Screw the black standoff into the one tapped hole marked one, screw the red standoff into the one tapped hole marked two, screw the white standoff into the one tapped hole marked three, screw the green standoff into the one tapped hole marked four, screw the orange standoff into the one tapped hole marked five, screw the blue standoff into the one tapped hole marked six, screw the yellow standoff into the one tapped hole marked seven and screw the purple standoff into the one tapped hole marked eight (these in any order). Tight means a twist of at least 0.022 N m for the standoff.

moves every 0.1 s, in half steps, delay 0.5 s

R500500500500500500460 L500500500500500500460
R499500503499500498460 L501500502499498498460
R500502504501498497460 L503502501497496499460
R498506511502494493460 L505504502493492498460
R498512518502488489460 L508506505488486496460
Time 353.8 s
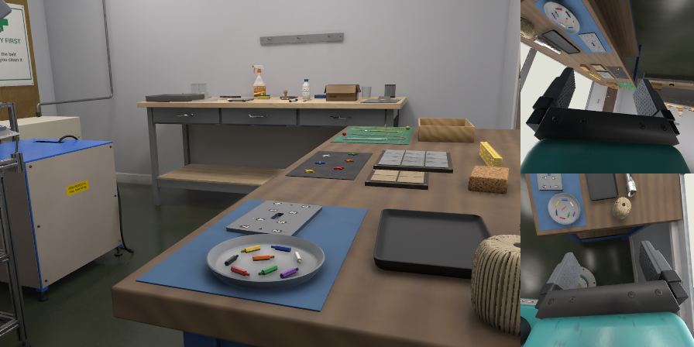C513 R508483308539575554591477465094 L421488387555578529442512580094

R497516527502484484460 L512508508481480495460
R496520534503480480460 L516512509476474494468
R491524544506472476466 L520516512473468491500
R490528551506464476500 L523516515469462491500
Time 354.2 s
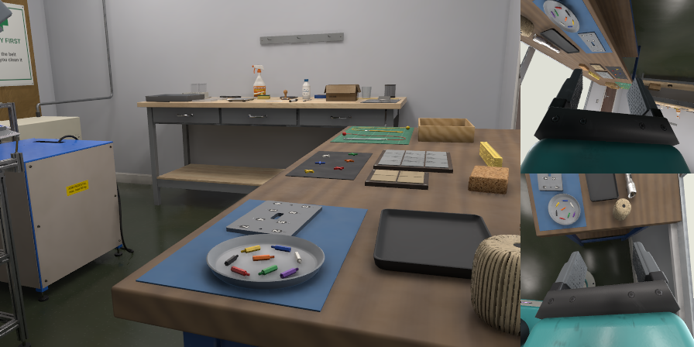C513 R508483308540574554591475466070 L421488388555579529440513579067

R489532554505460479500 L525518516464458490500
R489532554504460483500 L525518516464456490500
R487528550503462486500 L523516515467458491500
R491520533501472491500 L517512511476470494500
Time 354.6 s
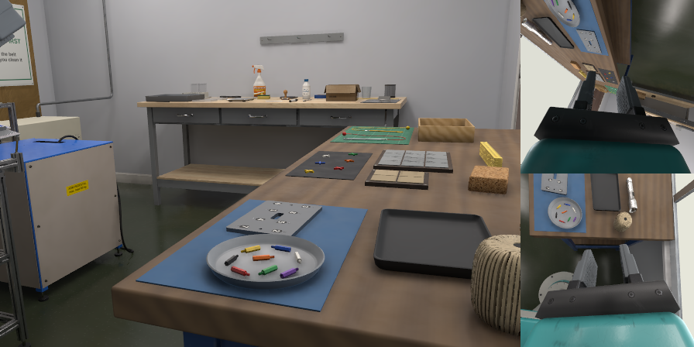C513 R507487315541567562591464479034 L424491389554580526429528564031

R495514519500482494500 L511508506485482495500
R496510512499488496500 L508506503490488497500
R497508514499490498500 L507506506490488497500
R496510512499490498500 L507504506489486498500
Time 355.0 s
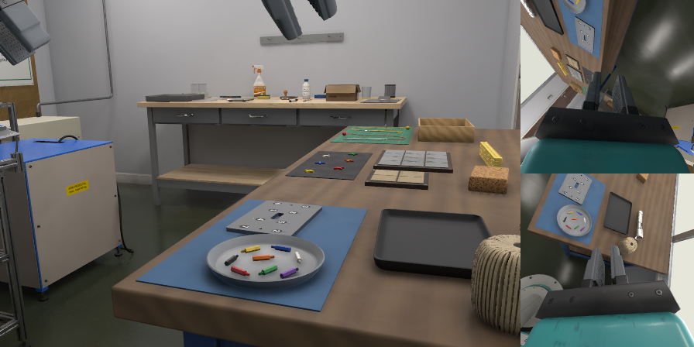C513 R505494327530559575587451504013 L429494393553582521416546529022

R495514510499488498500 L508504505489486498500
R496510512499488498500 L508506503490488497500
R498506516499488496500 L508506503490488497500
R498504516499488496500 L508504505490486497500
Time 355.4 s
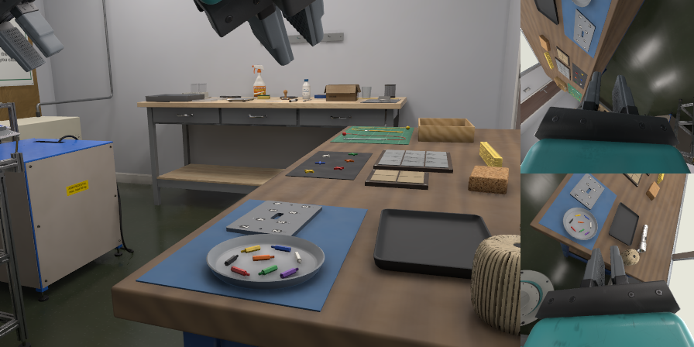C513 R503497332522558578584447516013 L432496394553583519415551511022

R495510519495482498500 L512508508483480496500
R489522532490470495500 L520514512472466494500
R487530546486462492500 L525518516465456492500
R486536548482458492500 L528518517465454492500
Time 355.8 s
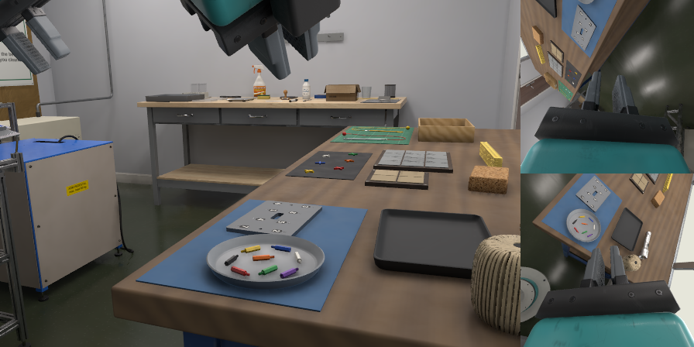C513 R503499334516558580581446522013 L433497395552583518415553500022

R487536546479460491500 L526520518463454493500
R486534542478462487500 L527518515462452491500
R489536543475464484500 L528518517462452491500
R489538545473464480500 L529520519460450492500
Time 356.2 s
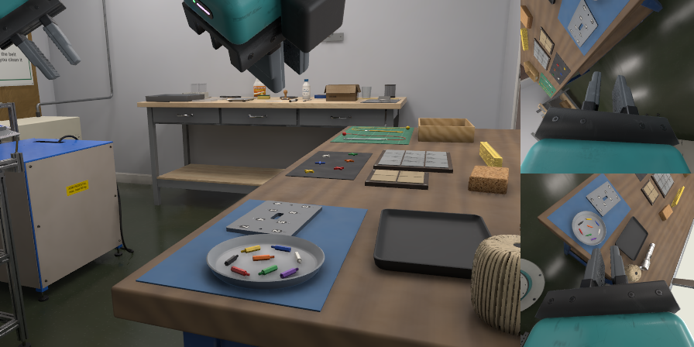C513 R501502340503561579574445539013 L437500398553584514421554472022

R490540547470464477500 L531522520459448492500
R492540546466466472500 L532520518457446493500
R493544548464468467500 L533522519454444492500
R493550550463470459500 L535524523450440493500
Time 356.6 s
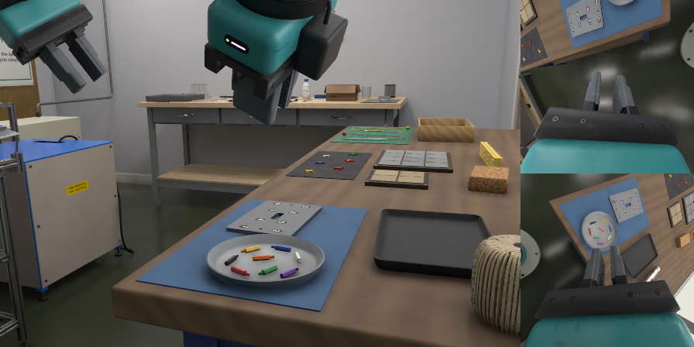C513 R498510350486574566553449568013 L443504401554584510442545432022

R496554551463472454500 L537524524448438492500
R498552546470478456500 L538524522448438492500
R500552539476482460500 L538524522446440493500
R500550534480486465500 L536524522446442493500
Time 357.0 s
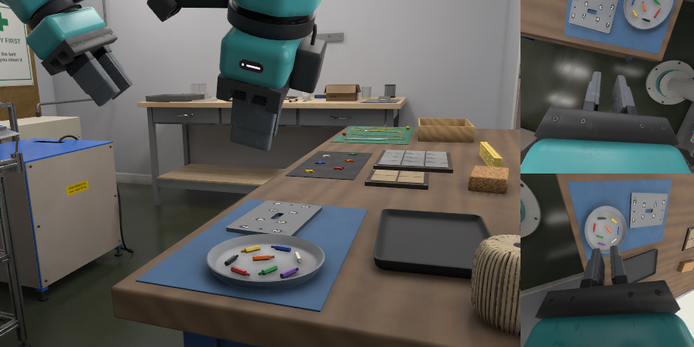C513 R496519360487590542523462589013 L450508405556583505478520405022

R499544526487488471500 L532520522453446495500
R501540519490492478500 L531518518457452495500
R501536513492494484500 L528516517459458494500
R498530507495496491500 L523516515466466496500
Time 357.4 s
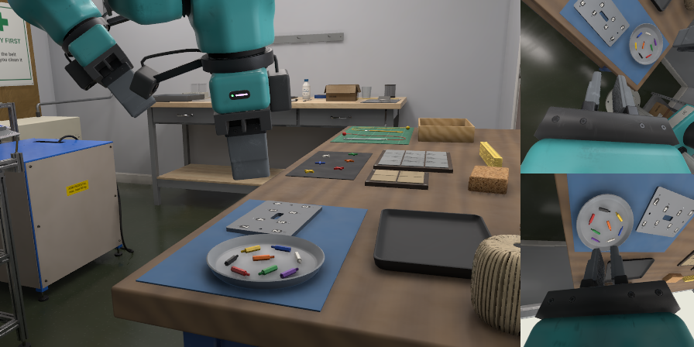C513 R496530370512598517496483599013 L458514410560580499524481405022

R499526503495498498500 L520512512473472497500
R500522500 L514510509478478498500
R499518498498500501500 L511506506481482496500
R502512499 L508504505487488499500
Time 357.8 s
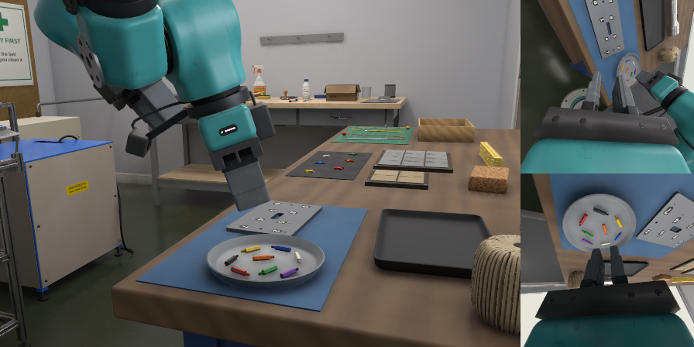C513 R496540376530595508486496599013 L465518415565576495555449434022

R502506499 L505504502494494500500
R500502500 L501500502497498499500
L500500500
L500500500
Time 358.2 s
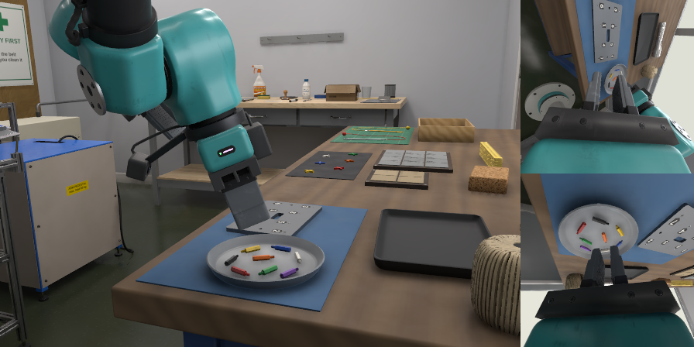C513 R496545376532594506485499599013 L469521418567573493565437458022

hold
hold
hold
hold
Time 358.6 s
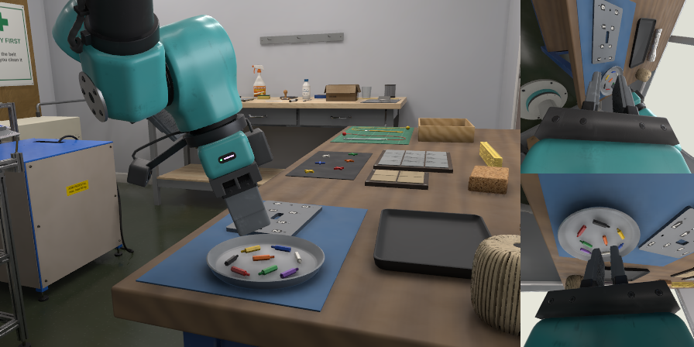C513 R496546376532595505485500599013 L470521418568573493566434464022

R504504500
R508510499
R515518499
R517520500
R515518501
R511514500
hold
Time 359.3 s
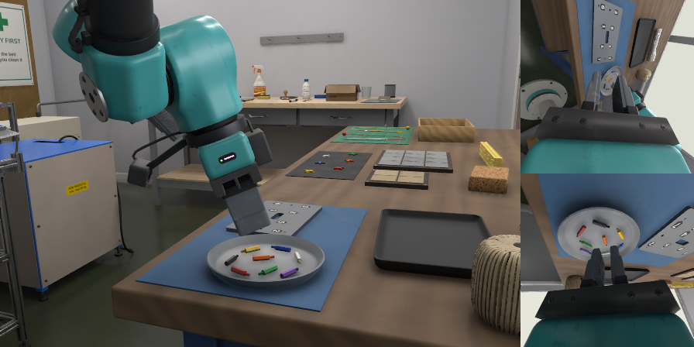C513 R496547376532595505485500599013 L470521418568573493566434464022

hold
hold
hold
hold
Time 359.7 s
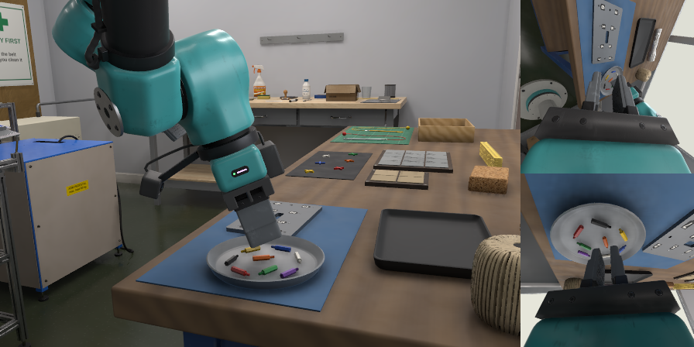C513 R499551376532595505485500599013 L470521418568573493566434464022

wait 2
R502502499
R503504501
R504504500498502501500
R504504500
R505506502500500500500
R505506502
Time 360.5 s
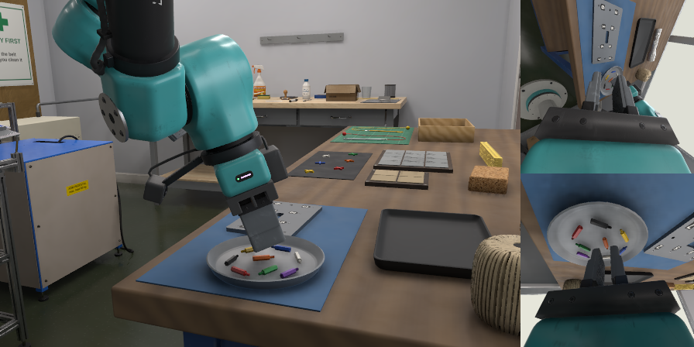C513 R500551376532595505485500599013 L470521418568573493566434464022

R507506502
R506506500
R504506500
R503504501
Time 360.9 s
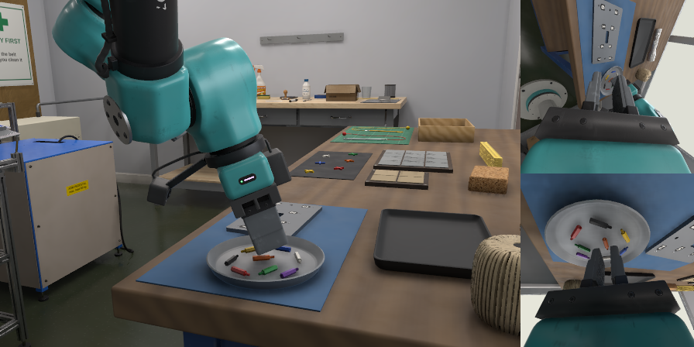C513 R501553376532595504486500599013 L470521418568573493566434464022

R503504501
R502504499
R502504499
R502504499
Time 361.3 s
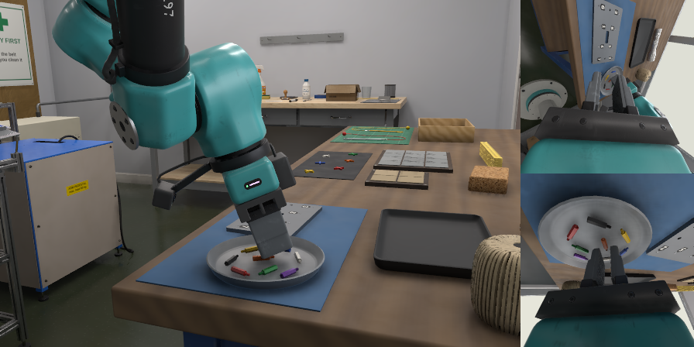C513 R502554376532595505485500599013 L470521418568573493566434464022

hold
R503502501
R503504501
hold
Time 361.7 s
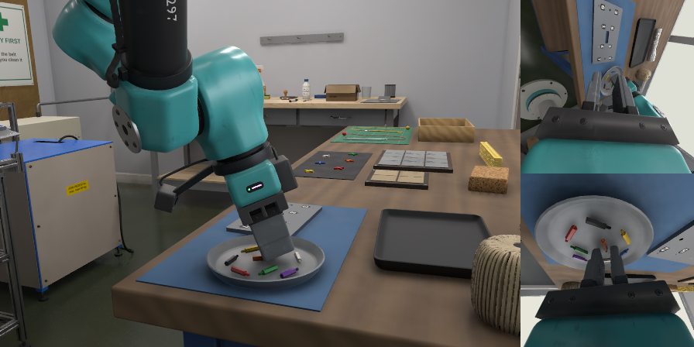C513 R503555376532595505485500599013 L470521418568573493566434464022

R500502500
R500500500
hold
hold
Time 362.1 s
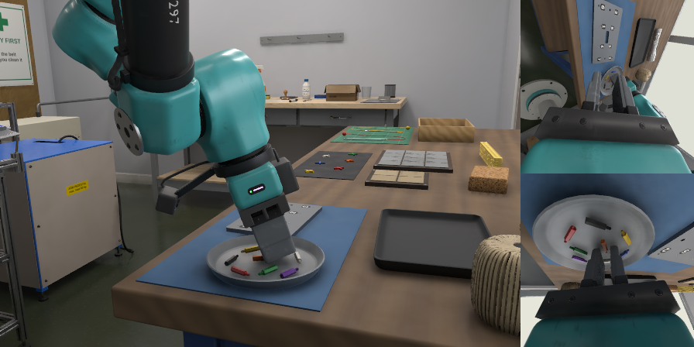C513 R503555376532595505485500599013 L470521418568573493566434464022

hold
hold
hold
hold
R500500500500500500487
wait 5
R500490500
R500478500
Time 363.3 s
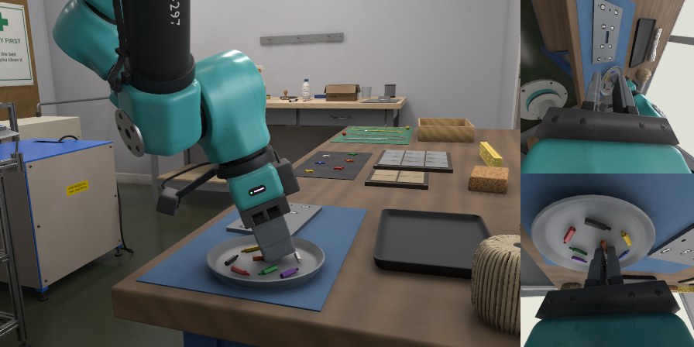C513 R503556376532595505485500599005 L470521418568573493566434464022

R499466503504504505500
R500462506507510512500
R502464512511518524500
R503474518515526535500
R504486522517532545500
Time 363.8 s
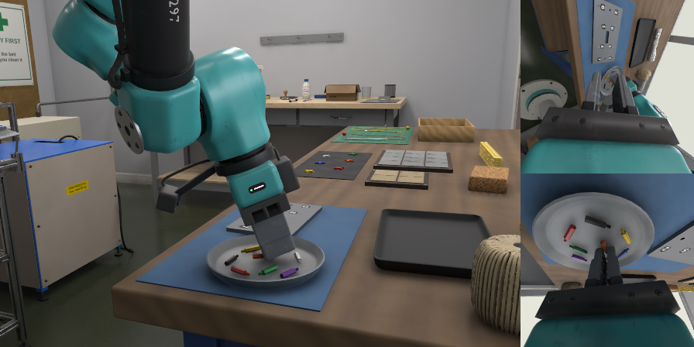C513 R503555376532595505485500599005 L470521418568573493566434464022

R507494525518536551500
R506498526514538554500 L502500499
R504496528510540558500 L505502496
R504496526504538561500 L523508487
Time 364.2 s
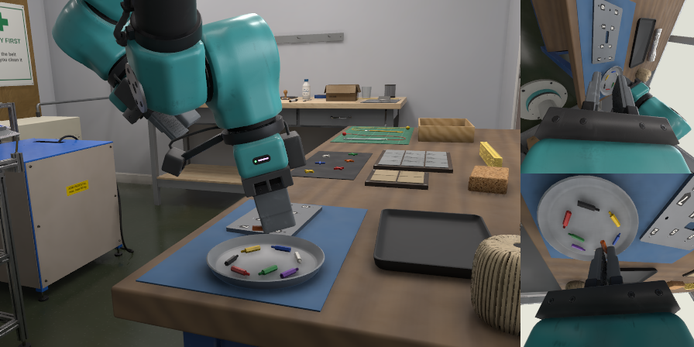C513 R503547378520598509496492600005 L470521418568573493566434464022

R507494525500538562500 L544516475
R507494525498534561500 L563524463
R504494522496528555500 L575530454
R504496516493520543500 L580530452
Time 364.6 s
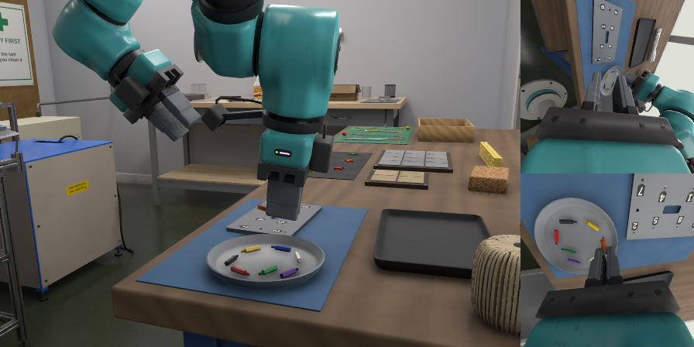C513 R505545384486597519529485595005 L470521418568573493566434464022

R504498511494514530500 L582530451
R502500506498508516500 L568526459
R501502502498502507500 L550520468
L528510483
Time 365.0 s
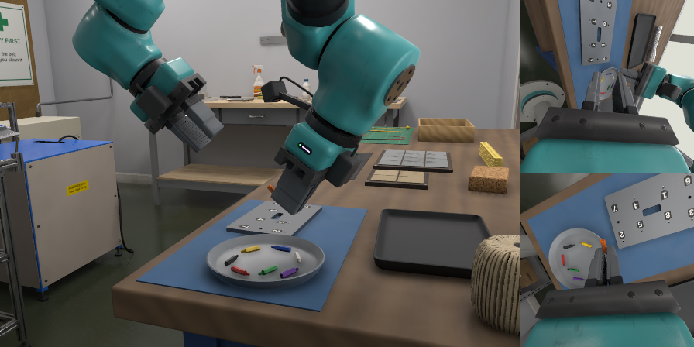C513 R506544390451583528556505583005 L481525412568573492566434464022

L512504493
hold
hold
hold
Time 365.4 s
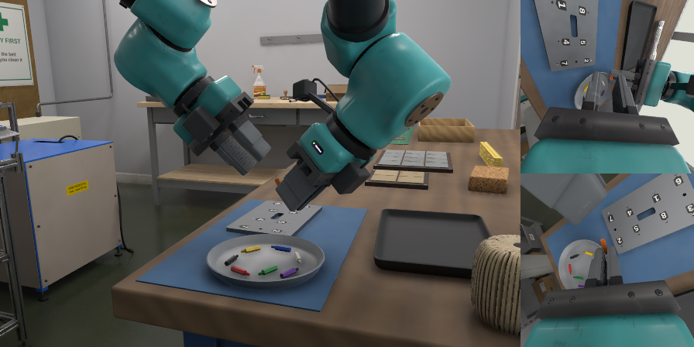C513 R507543392439573531561518577005 L496531403568573492566434464022

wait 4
L502502499500500500491
L504504499
L507506497
L510508498
L510510498
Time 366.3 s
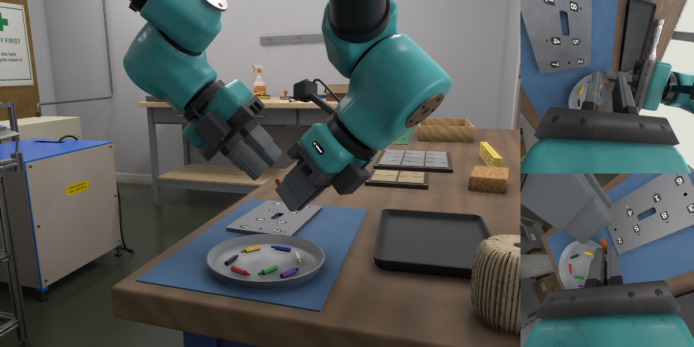C513 R507544392439573531561519577005 L500532400568572492566434464022

L510512498502500499500
L510510498
L511510500
L508508499
